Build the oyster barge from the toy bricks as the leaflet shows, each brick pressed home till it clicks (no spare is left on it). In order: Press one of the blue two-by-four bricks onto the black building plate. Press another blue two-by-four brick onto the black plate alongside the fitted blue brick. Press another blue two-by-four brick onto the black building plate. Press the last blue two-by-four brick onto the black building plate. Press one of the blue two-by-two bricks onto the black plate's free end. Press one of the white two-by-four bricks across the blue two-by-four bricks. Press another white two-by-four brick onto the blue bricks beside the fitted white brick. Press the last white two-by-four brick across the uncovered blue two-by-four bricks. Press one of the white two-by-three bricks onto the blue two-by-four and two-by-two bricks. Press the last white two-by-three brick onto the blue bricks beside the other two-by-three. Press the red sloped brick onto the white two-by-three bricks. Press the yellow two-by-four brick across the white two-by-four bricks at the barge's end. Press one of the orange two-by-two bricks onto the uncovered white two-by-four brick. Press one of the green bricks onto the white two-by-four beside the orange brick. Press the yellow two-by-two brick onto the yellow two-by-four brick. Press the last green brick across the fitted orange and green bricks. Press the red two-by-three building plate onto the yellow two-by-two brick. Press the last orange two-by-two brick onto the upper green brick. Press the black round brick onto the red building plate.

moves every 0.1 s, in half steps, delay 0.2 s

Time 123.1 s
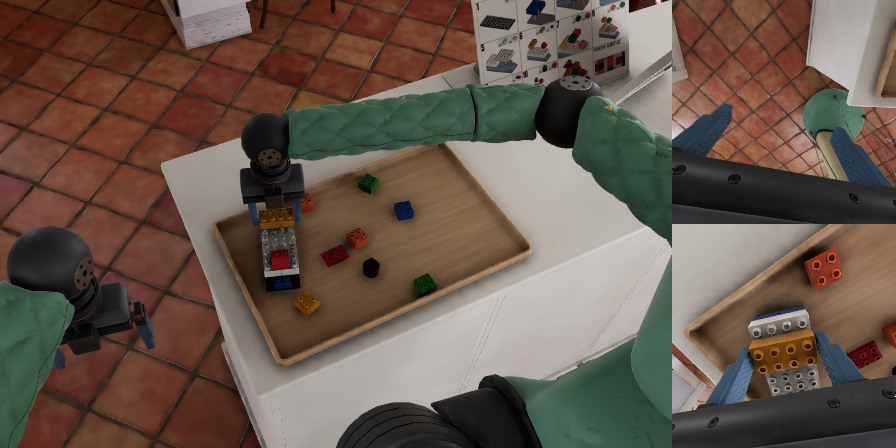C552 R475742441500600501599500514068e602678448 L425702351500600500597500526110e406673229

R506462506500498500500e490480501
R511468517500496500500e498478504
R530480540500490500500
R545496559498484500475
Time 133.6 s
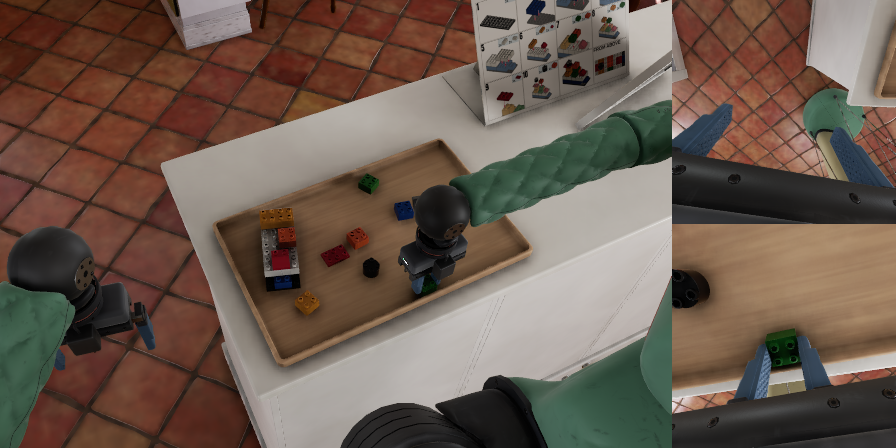C552 R546752411500600500588500547030e665683451 L425701351500600500597500526110e406672229

R496442502500496500500
R486424503500490500500
R462422508500480500500
R437432513500470500500e429454520
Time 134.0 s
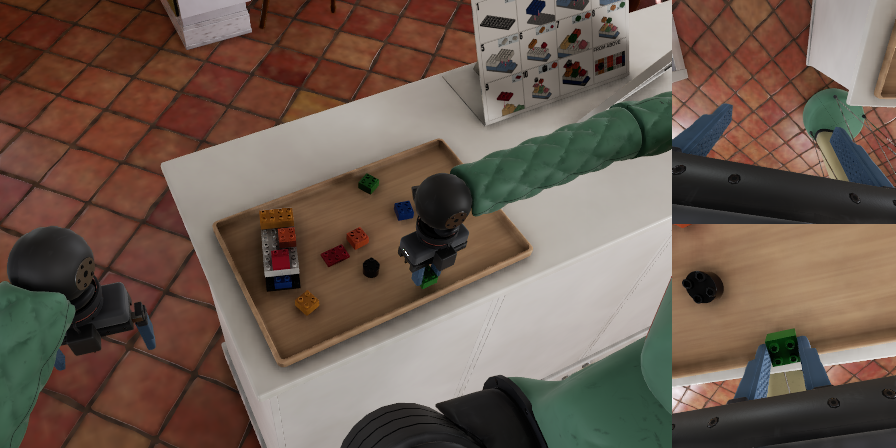C552 R545743411500600500587500549030e664679452 L425701351500600500597500526110e406672229

R419458518500464500500e415466517
R409478521500462500500e405482511
R407494521500462500500e404494505
R411496521500464502500e410494501
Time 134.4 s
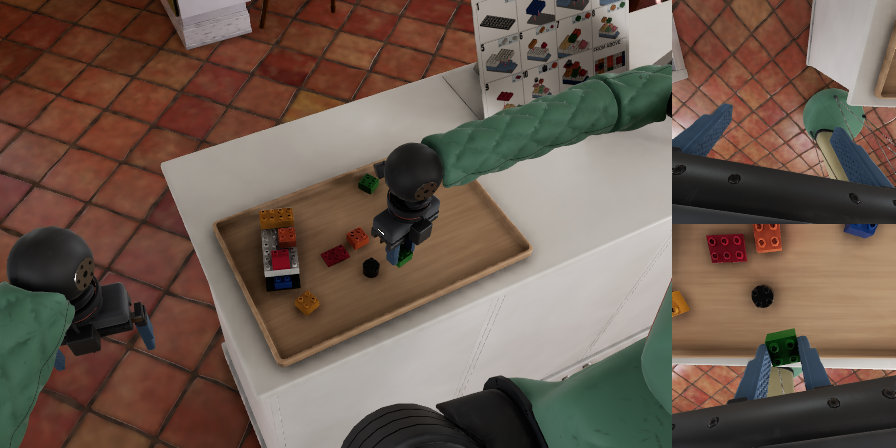C552 R530732415500600500573500568030e651670455 L425702351500600500597500526110e406672229

R409498521502464502500e408492499
R411496521502464502500e408494495
R409496521500462502500e404496491
R407498521500462502500e408494489
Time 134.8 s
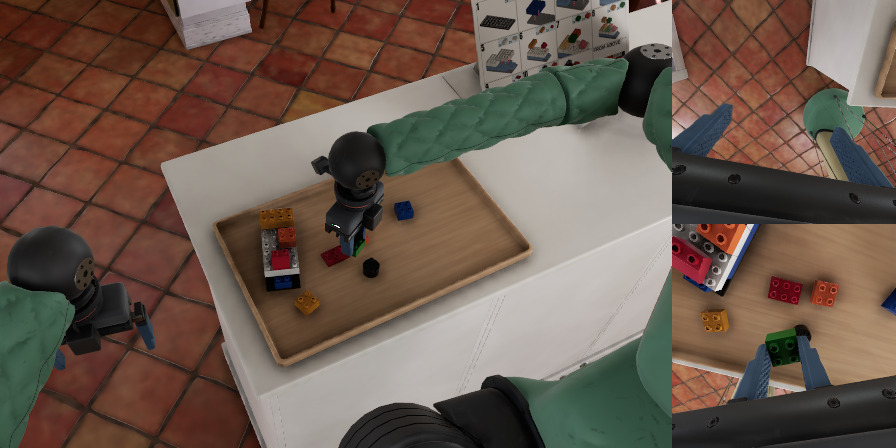C552 R509731420501600500552500585030e632668456 L425702351500600500597500526110e406672229

R413498519502464502500
R417496517502464502500
R427496516502464502500
R439496515500464502500
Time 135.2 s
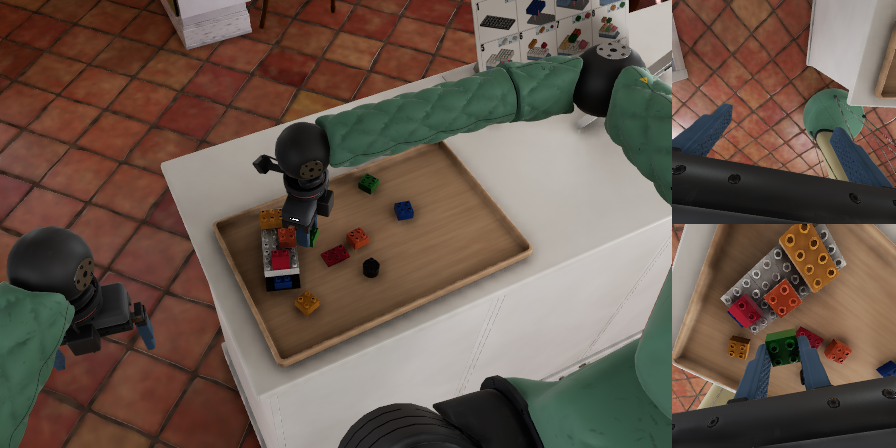C552 R489731424500600500526500597030e614666454 L425702351500600500597500526110e406673229

R453496511500464500500
R464496508502466500500
R476498505502472502500
R486498501500480502500
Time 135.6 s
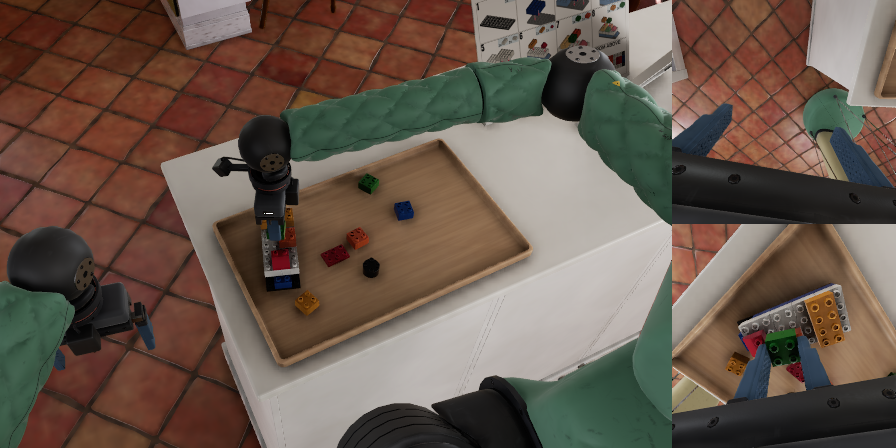C552 R476731427501600500499500600030e601665451 L425701351500600500597500526110e406673229

R496500502500488500500
R502502500
hold
hold
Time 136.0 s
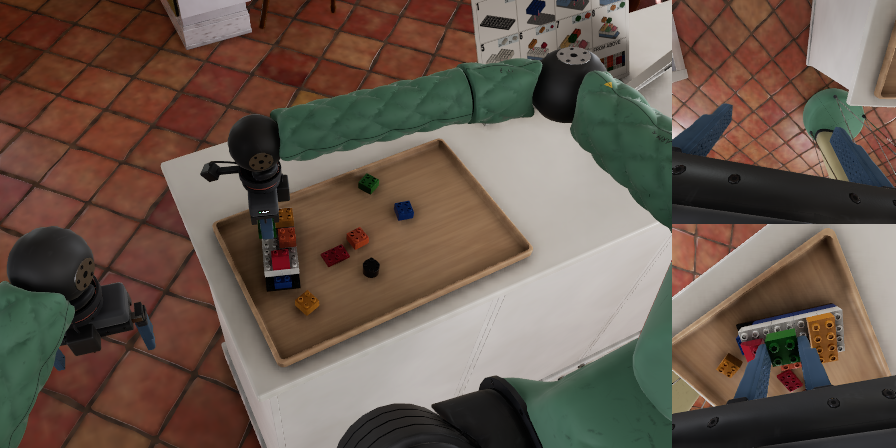C552 R472732428500600500485500599030e597665450 L425701351500600500597500526110e406673229

hold
R502510498e490502495
R504522498e488514493
R506528500e490520493
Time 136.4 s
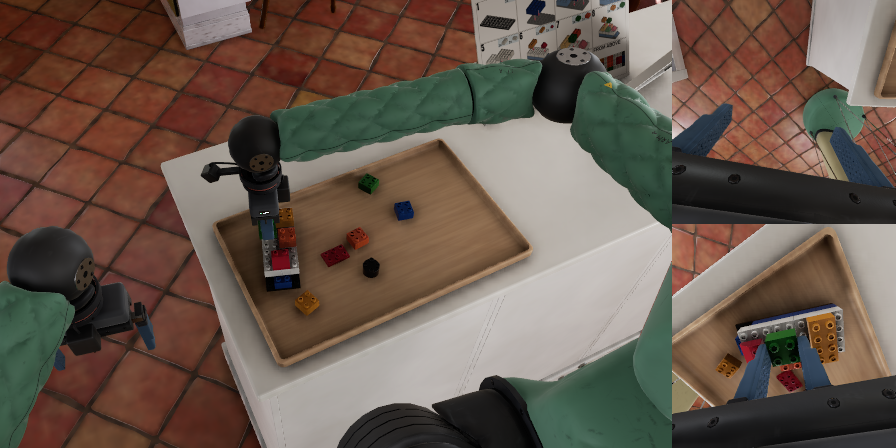C552 R472732428500600500486500599030e597665450 L425701351500600500597500526110e406673229

R508528500
R506520498
R504510498
R502508498
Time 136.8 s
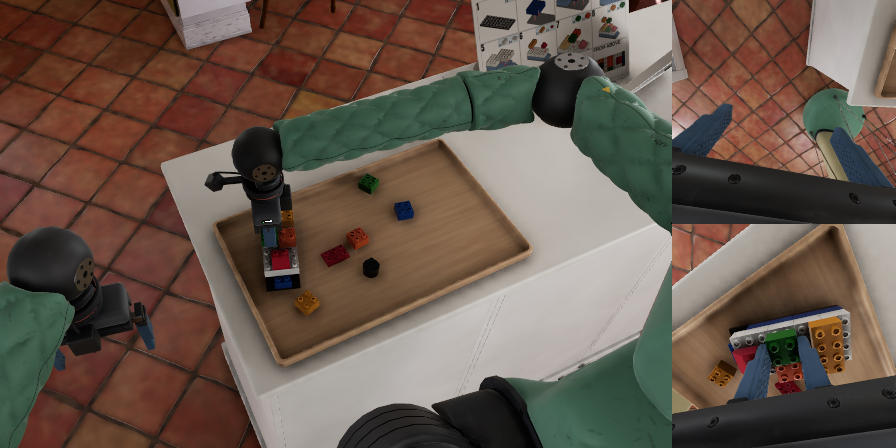C552 R473738428500600500486500599030e598667449 L425702351500600500597500526110e406673229

R502510498
R502516498
R502520498
hold
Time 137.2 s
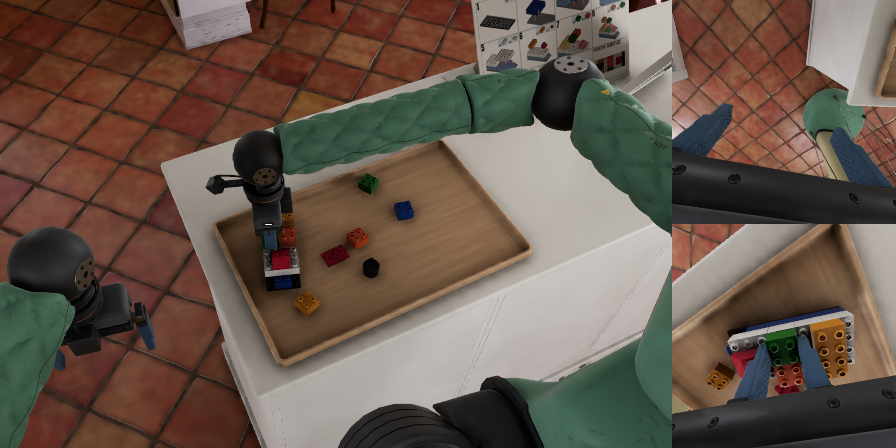C552 R473741428500600500486500599030e597669449 L425701351500600500597500526110e406672229

R502516498
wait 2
R502506498
R502498498500500500510
R502496498500500500506
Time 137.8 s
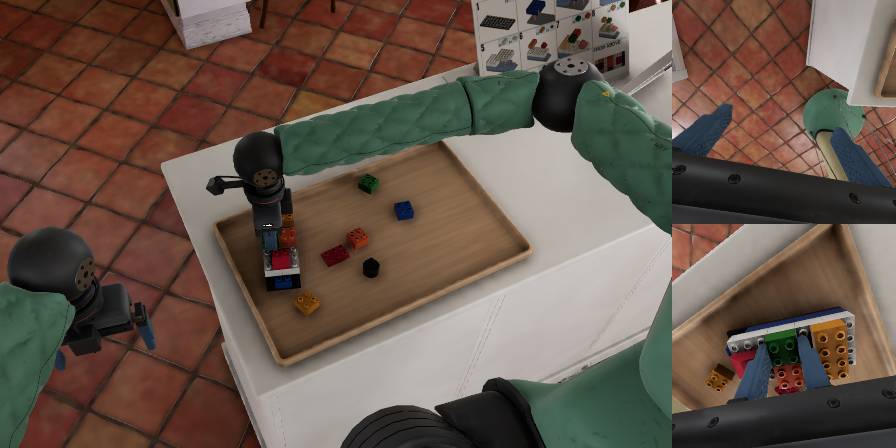C552 R473741428500600500486500599030e597669449 L425701351500600500597500526110e405672230

hold
R504496496
R504492496
R504480496
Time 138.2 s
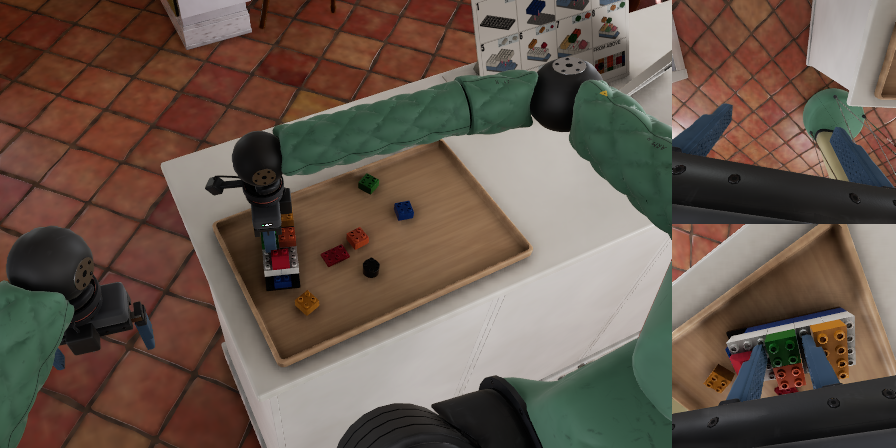C552 R473741429500600500486500599036e597669449 L425702351500600500597500526110e405673229

R504470496
R506466494500496500500
R511472487500490500500
R522482467500478500500e502490502
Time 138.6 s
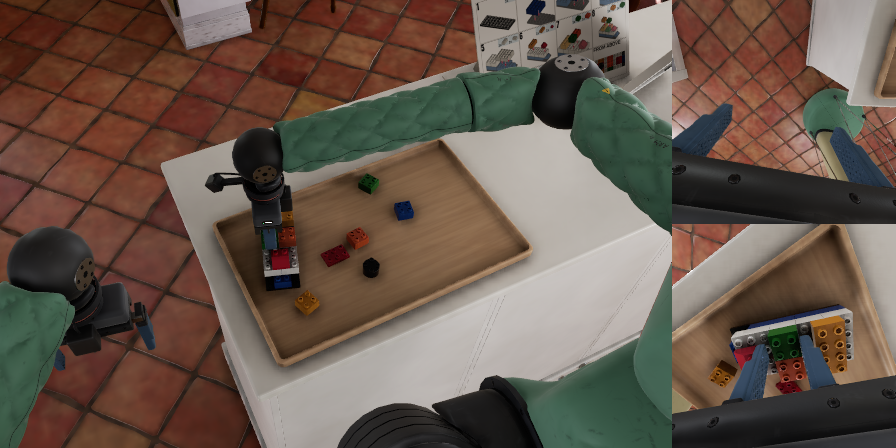C552 R473738428500600500486500599036e598668449 L425701351500600500597500526110e406673229

R535492448500468500507e506494502
R544494434500464500500e514496505
R548496429500462500500
R546500430500462500500
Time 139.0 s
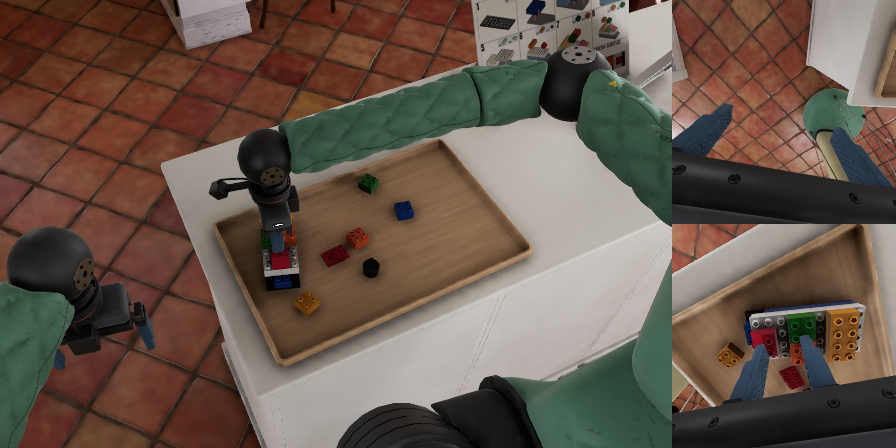C552 R476734423500600500474500597036e600665451 L425702351500600500597500526110e406672229

R544504434498462500500
R535522446498464500500
R528540457500466500500
R520544473500474500500
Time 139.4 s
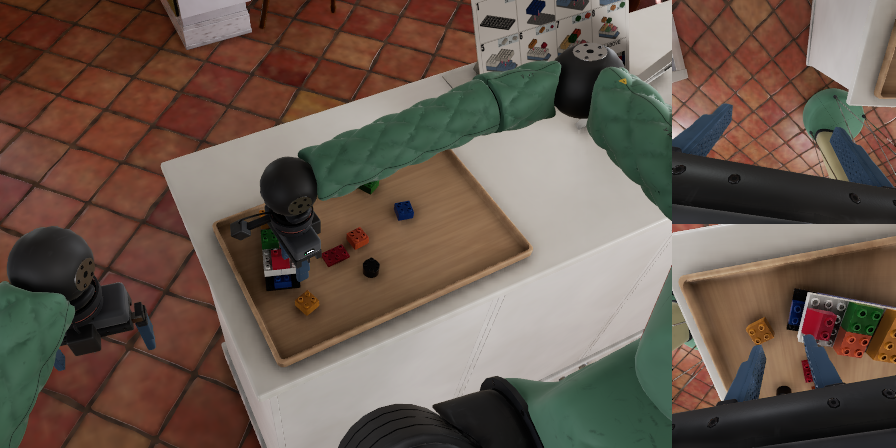C552 R487735407500600500445500584043e605665452 L425701351500600500597500526110e406673229

R511534487500484500500
R506518492e490508495
R504504496500498500500
hold
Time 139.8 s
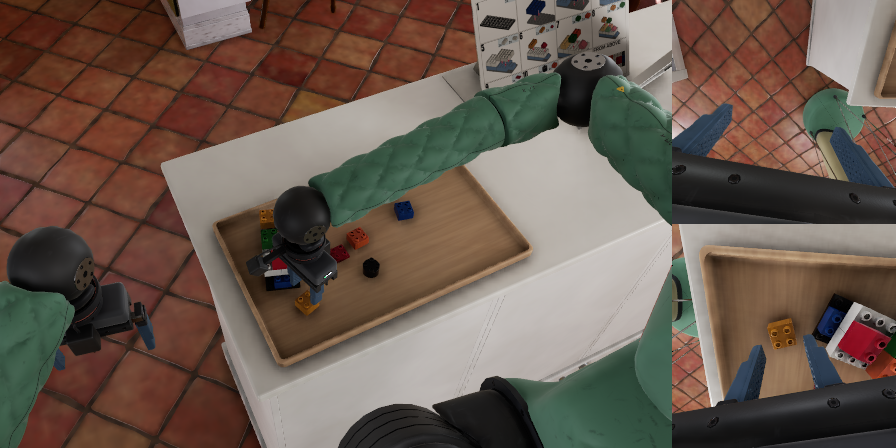C552 R491743401500600500430500571043e606669451 L425701351500600500597500526110e405673229

hold
R502510498
R502526498
R502532498
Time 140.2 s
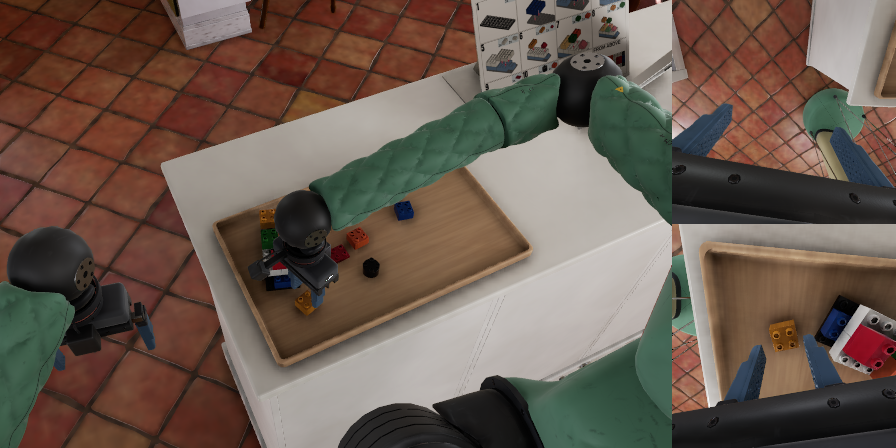C552 R491744401500600500429500571043e605669451 L425701351500600500597500526110e406672229

R502526500
R502518498
R502510498
hold
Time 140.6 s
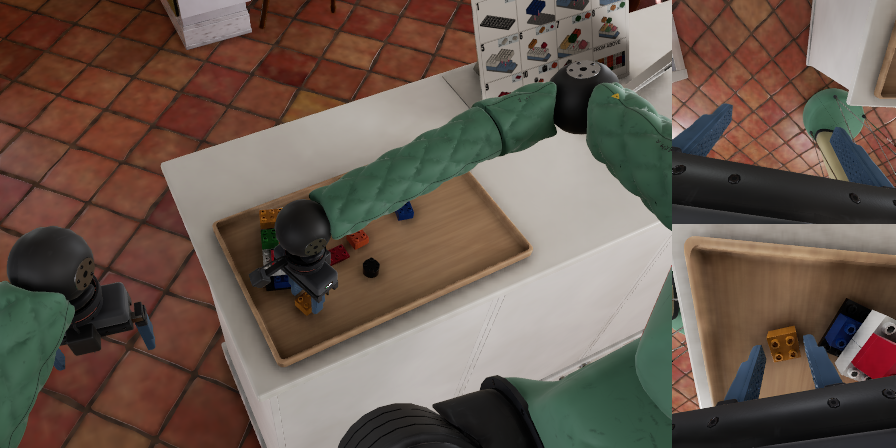C552 R491750401500600500429500571043e605673451 L425701351500600500597500526110e405672229

hold
R502496498500500500477
hold
hold
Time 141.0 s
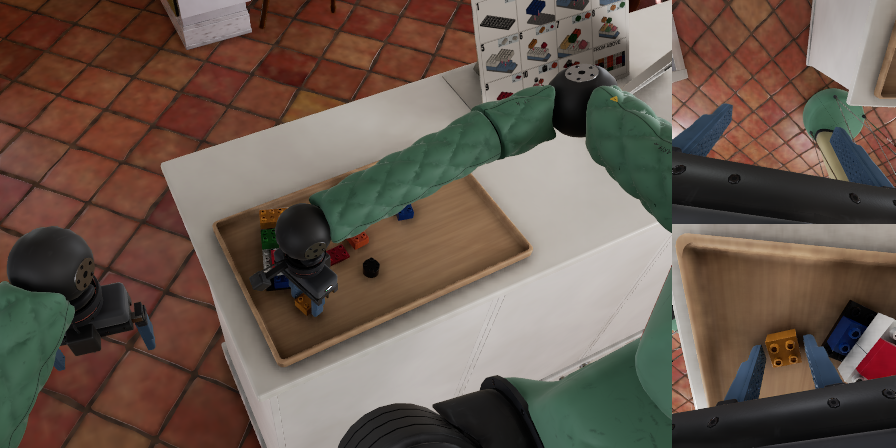C552 R491752401500600500429500571043e605674450 L425701351500600500597500526110e406672229

hold
hold
hold
R504484498
R504466498
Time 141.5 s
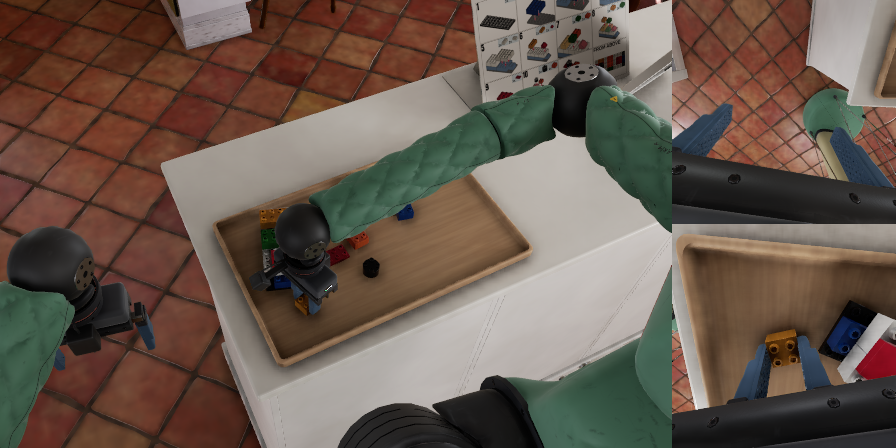C552 R491752401500600500429500571030e605674450 L425701351500600500597500526110e406672229

R502444502500502500500
R498426508500504500500e494462506
R490422530500512500500e494458506
R481432553500522500500e494466504
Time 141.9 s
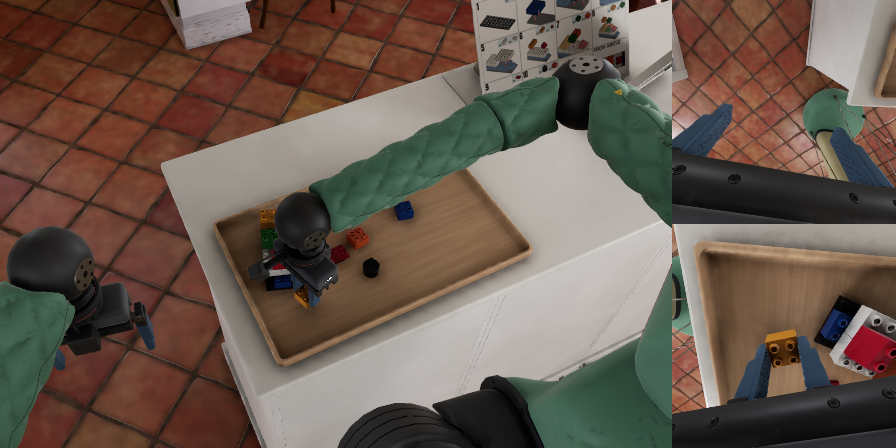C552 R491744401500600500430500571030e606670451 L425701351500600500597500526110e406672229

R472454575500530500500
R469478588500530500500
R467492590500530500500
R469496588502532500500
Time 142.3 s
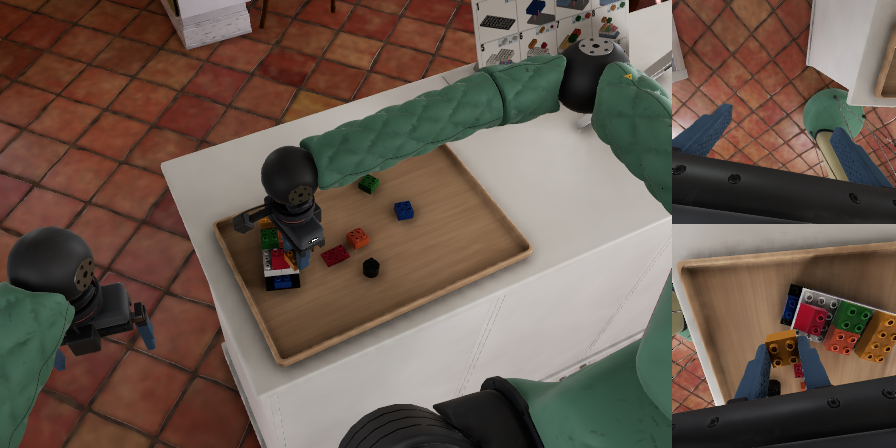C552 R486732414500600500443501582030e606662452 L425701351500600500597500526110e405672229

R474498575502532502500e474502493
R477496561502532502500e474502493
R481496547502530502500e476506493
R488498537500530500500e478506493
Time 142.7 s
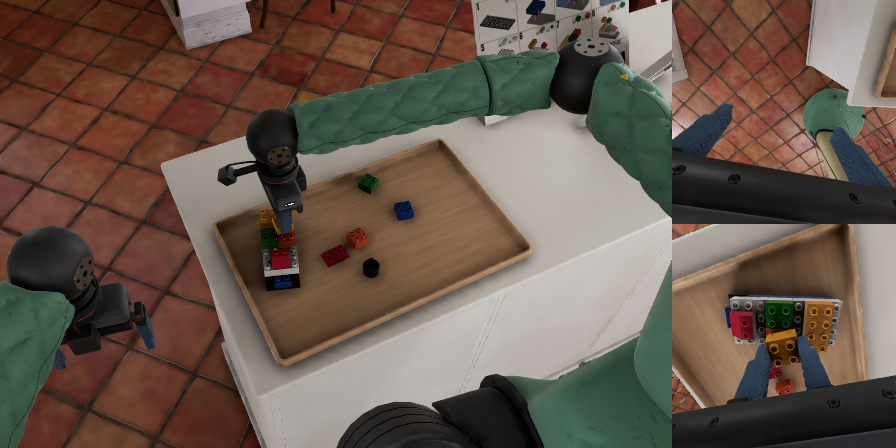C552 R479731431501600500462501592030e604663452 L425702351500600500597500526110e406672229

R492496528500526500500
R497498516500516500500
R500500506502508500500
R502502500
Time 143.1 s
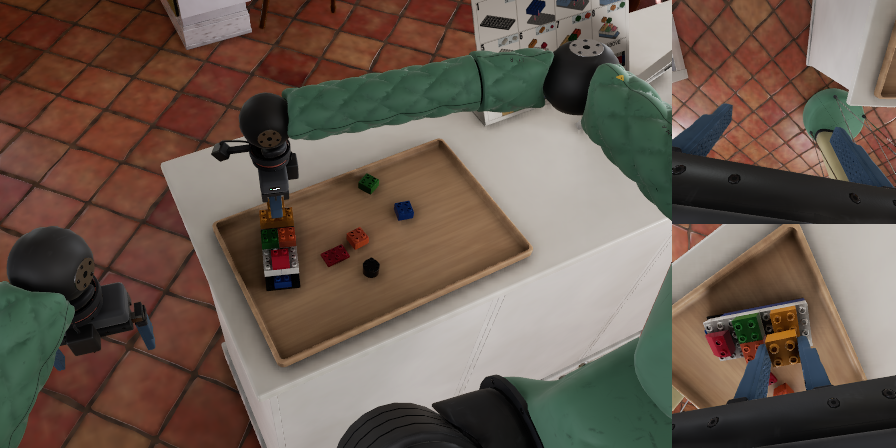C552 R476731440500600500483501598030e602662451 L425701351500600500597500526110e406672229

hold
hold
hold
R502506498
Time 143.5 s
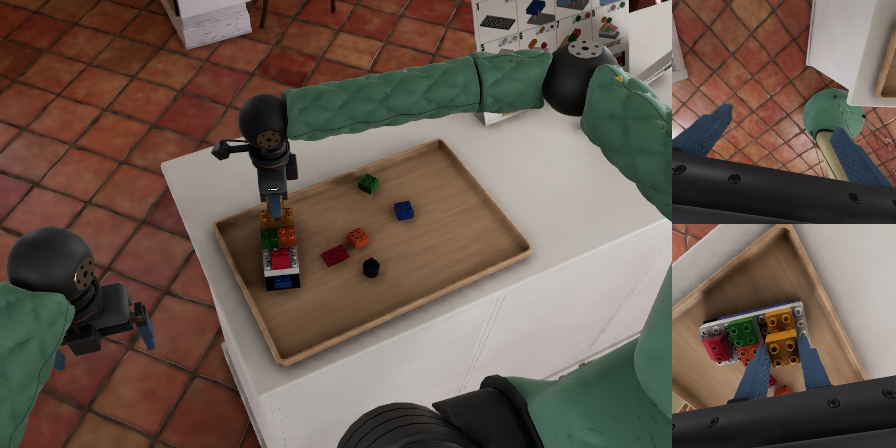C552 R475732441500600500486500599030e601663451 L425701351500600500597500526110e406672229

R502514500
R502514500
R502508498
R502506498
R504510498
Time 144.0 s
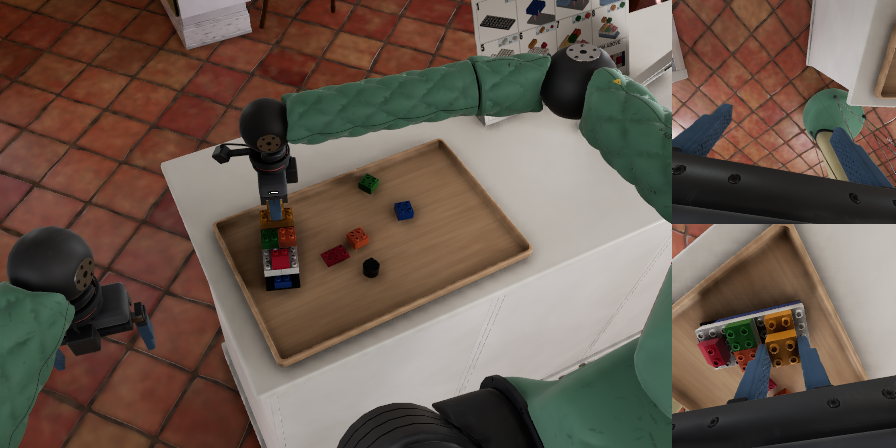C552 R475734441500600500486500599030e601665451 L425701351500600500597500526110e406672229

R504516498
R502518498
R502516498
hold
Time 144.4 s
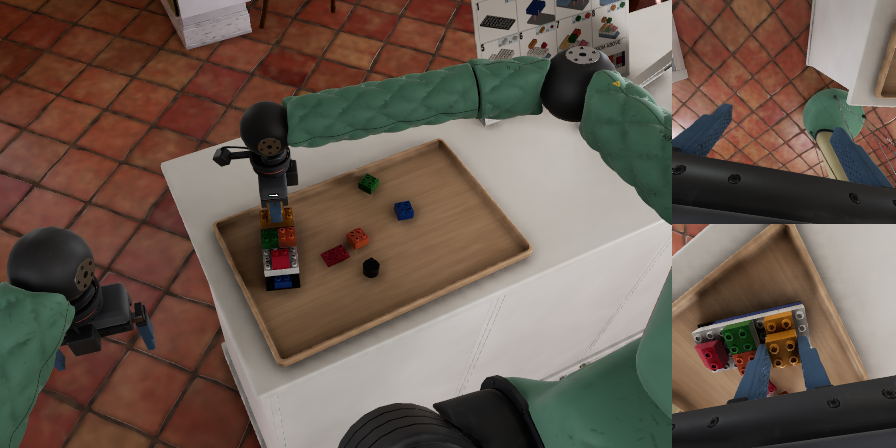C552 R475736441500600500486500599030e601665451 L425701351500600500597500526110e406672229

hold
R502506498
R502498498498500500510
R502496498498500500506
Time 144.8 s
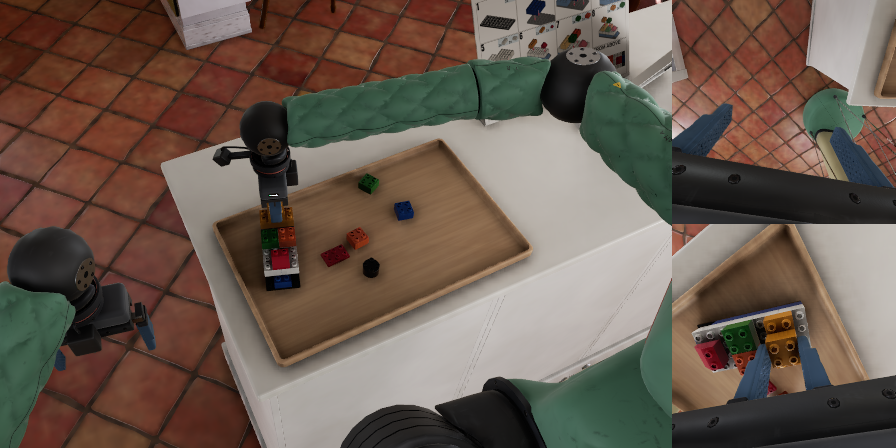C552 R475736441500600500486500599030e601666451 L425701351500600500597500526110e405672229

hold
hold
R506492496
R504482498
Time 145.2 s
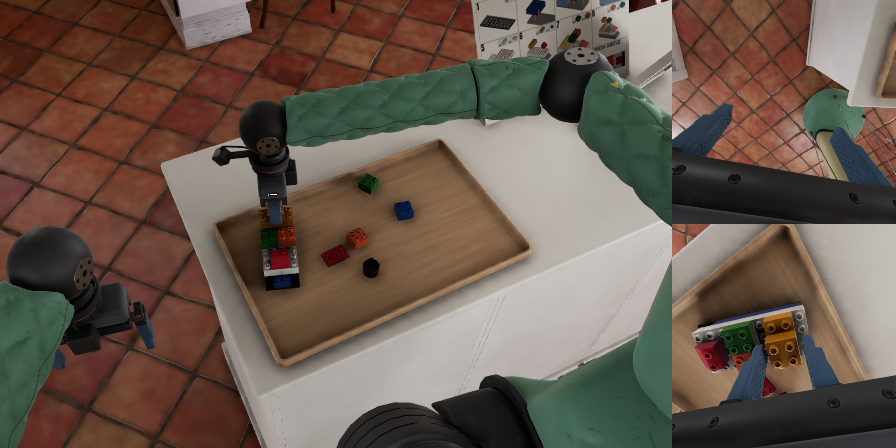C552 R475736441500600500486501599040e601666451 L425702351500600500597500526110e406672229

R504470500502502500500
R510466505500504500500
R519470511500510500500e508484504
R543482526500520500500
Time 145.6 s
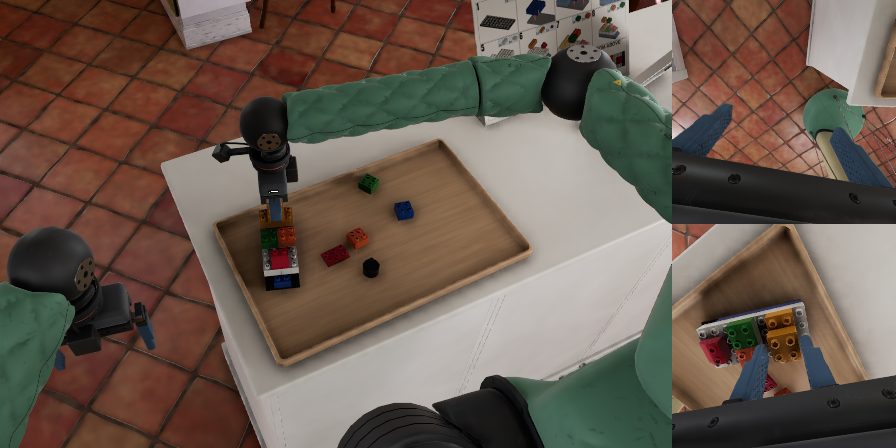C552 R475733441500600500487500599036e601664451 L425701351500600500597500526110e406672229

R566492542500528500507
R581504553500532502500
R591516557500534500500e571510512
R591524559500534500500
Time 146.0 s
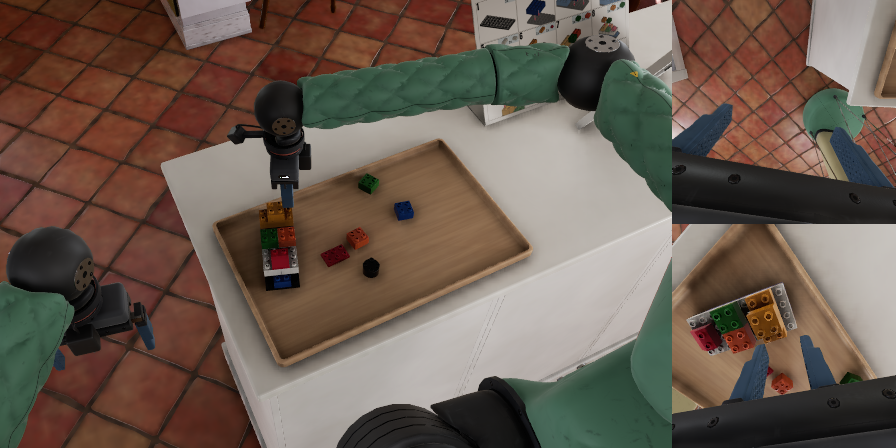C552 R481729445500600500497500600036e610662454 L425702351500600500597500526110e405673229

R589528559500534500500
R587532557500534500500
R585532557500534500500e560516501
R573532548500534500500e550516499
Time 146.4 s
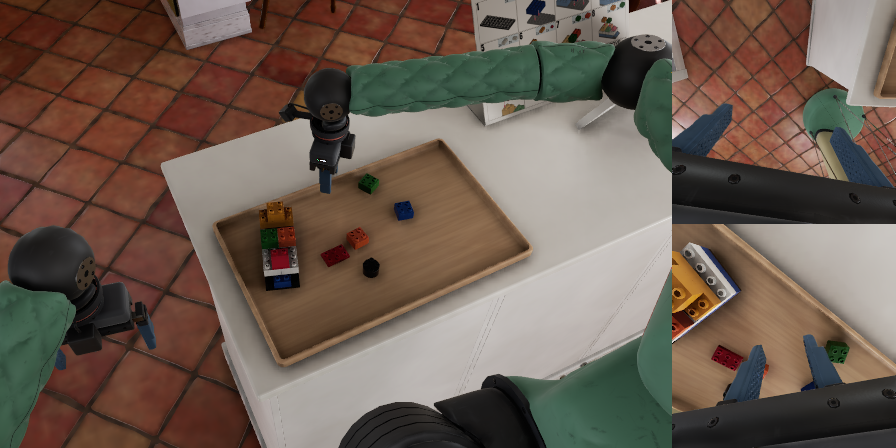C552 R502735460500600500526500597043e629665456 L425701351500600500597500526110e406673229

R558528535500532500500
R541520522500526500500
R523512513500518500500
R512504507500510500500
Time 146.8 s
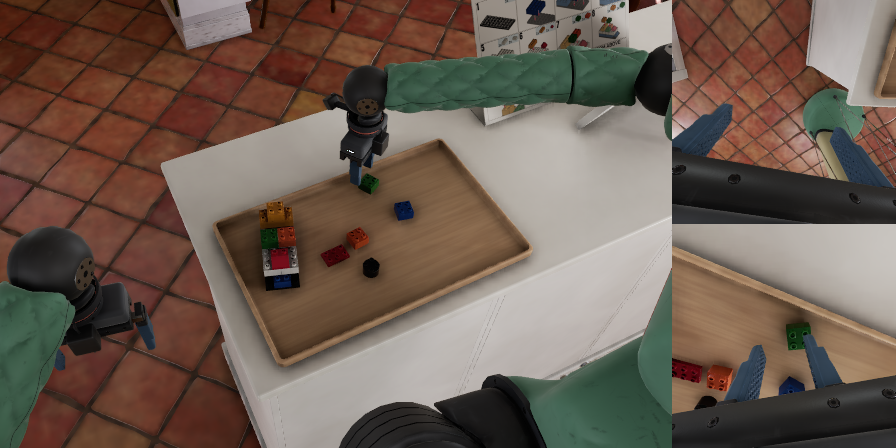C552 R518742471500600500550500587043e643668456 L425701351500600500596500526110e406673229

hold
hold
hold
R502512496
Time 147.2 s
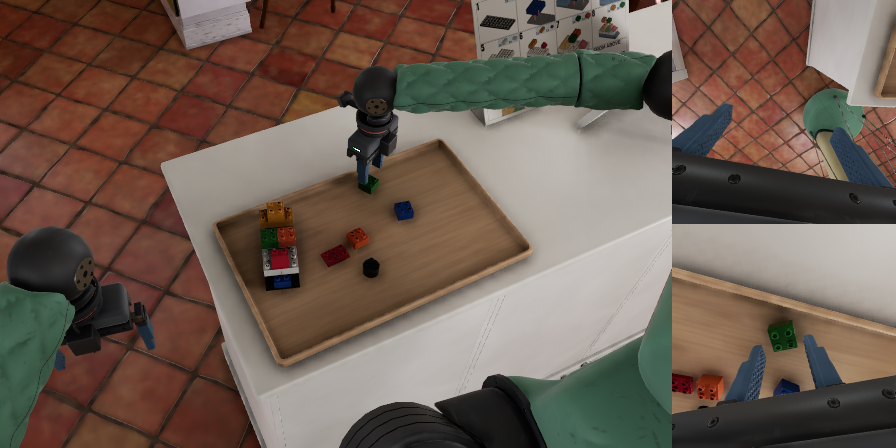C552 R521744473500600500557500582043e646669456 L425701351500600500597500526110e406673229

R502528496
R502532498
R502526500
R502516498
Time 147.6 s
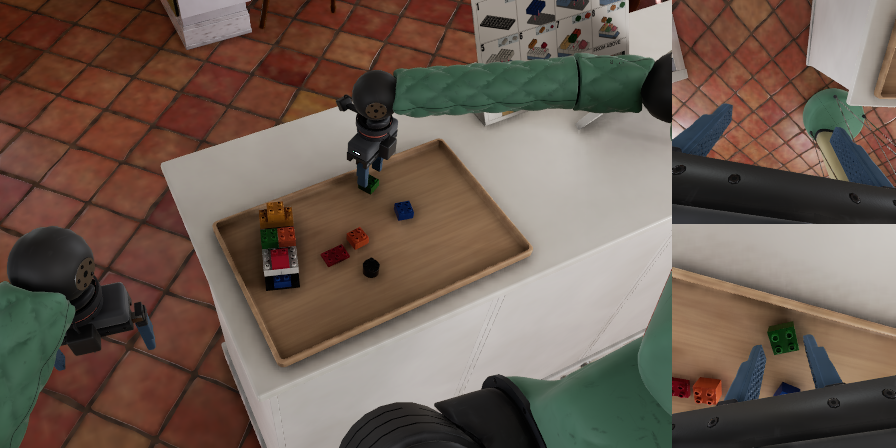C552 R521747473500600500557500582043e645671456 L425701351500600500597500526110e406673229

R502508498
R502502498
hold
R502498498500500500477
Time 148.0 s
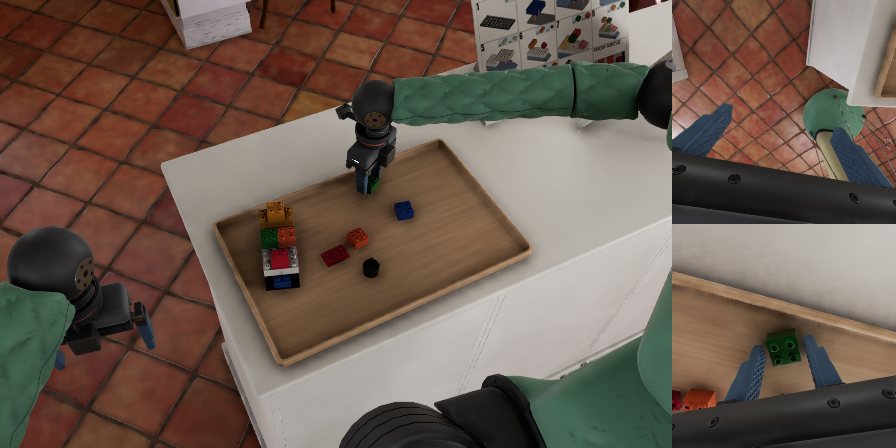C552 R521752473500600500557500582043e645674455 L425701351500600500597500526110e406673229

hold
hold
hold
hold
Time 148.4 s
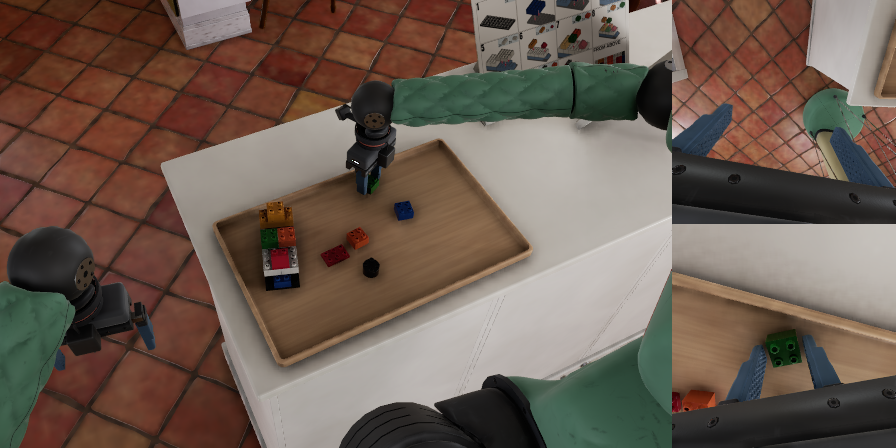C552 R521752473500600500557500582031e645674455 L425701351500600500597500526110e406673229

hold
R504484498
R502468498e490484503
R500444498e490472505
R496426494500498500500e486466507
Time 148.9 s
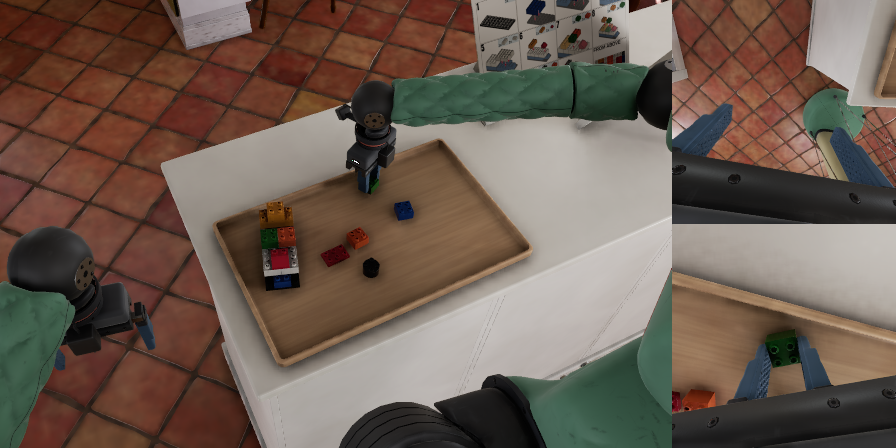C552 R521751473500600500557500582030e645674455 L425701351500600500597500526110e406673229

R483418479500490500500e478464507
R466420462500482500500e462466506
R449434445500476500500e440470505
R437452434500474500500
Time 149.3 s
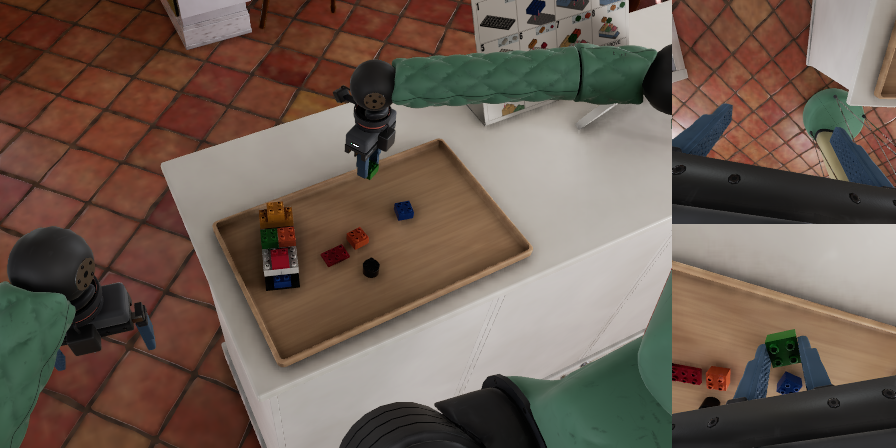C552 R519737471500600500554500584031e644666457 L425702351500600500597500526110e406673229

R430470426500474500500
R430488428500474500500
R430496426500472500500
R434496430500474500500e416502489
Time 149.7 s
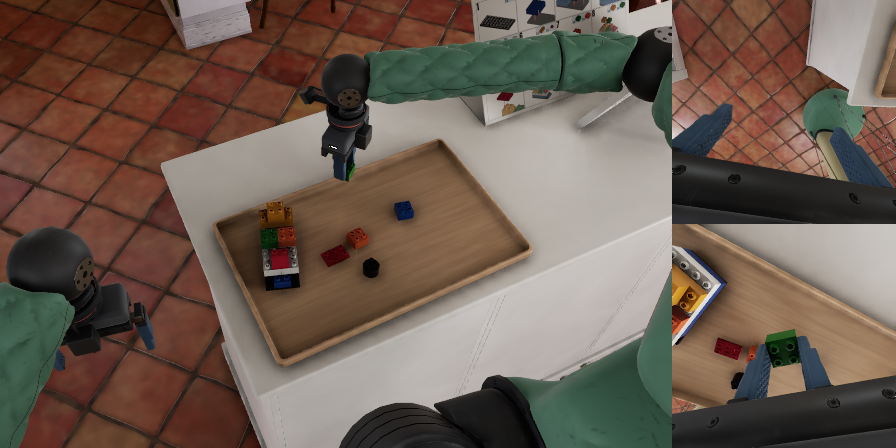C552 R506727458500600500538500593030e632661457 L425702351500600500597500526110e406673229

R434496430500474502500
R439496437500472502500
R447496443500472500500
R456496454502474500500
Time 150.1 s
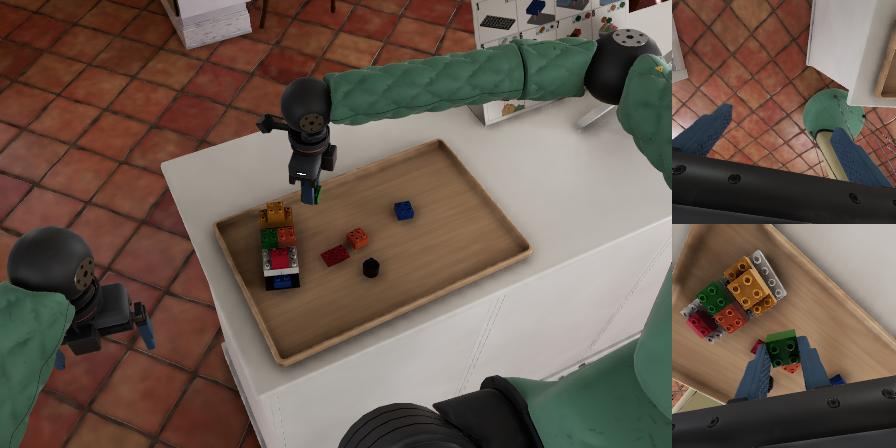C552 R490727443500600500519500598030e616661455 L425702351500600500597500526110e406673229

R466498460500474502500
R476498471500474502500e455500487
R485496481500480500500
R491496485500486500500
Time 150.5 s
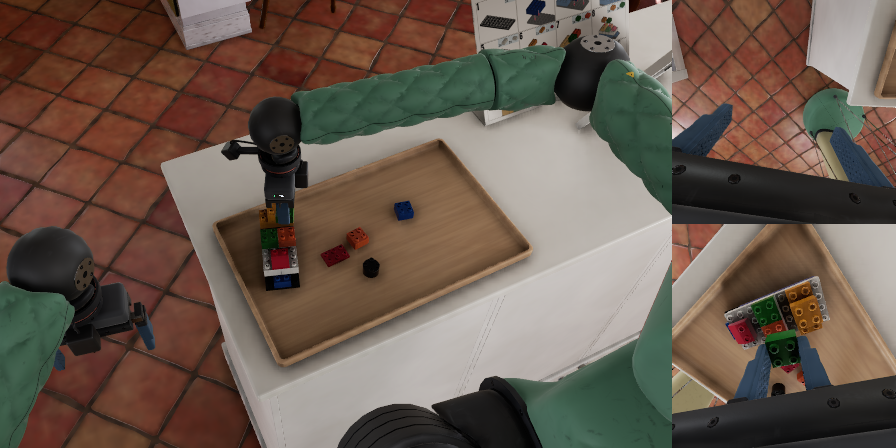C552 R480727432500600500498500600030e605662452 L425702351500600500597500526110e406673229

R498502492
R502502498
hold
hold
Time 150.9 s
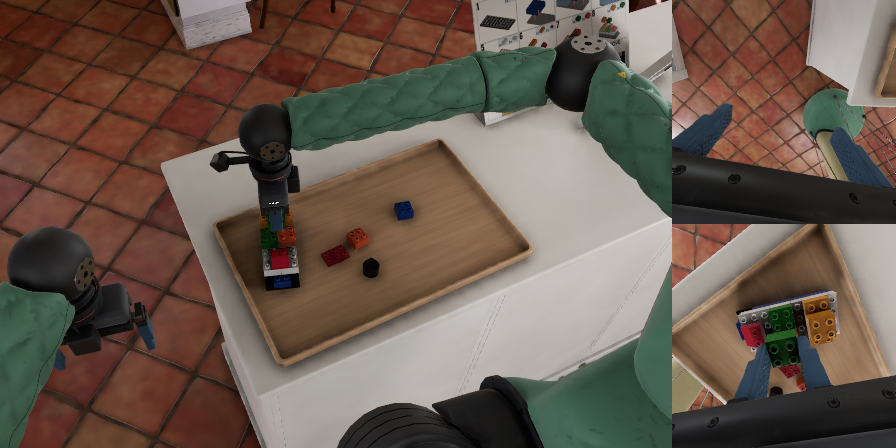C552 R477727429500600500487500599030e602661452 L425701351500600500597500526110e406672229

R502498498
hold
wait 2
R502510498500498500500
R502524500
